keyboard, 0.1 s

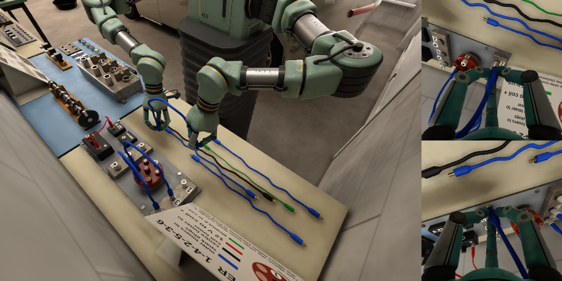R -197 597 514, -6 96 -26, 9 -25 -96, 11, tips 0 -13 145, 13 7 145, -11 6 145. L -41 515 374, -25 96 -11, 96 26 11, 10, tips 0 18 146, 9 -5 145, -10 -6 146. Base. Camera 1535, 1 80 60, 100 -2 0

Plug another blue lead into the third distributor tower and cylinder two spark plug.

R> a1 r4 w1 k1 e3 l1 z2 L> a10 f1 w3 q3 j2 x10
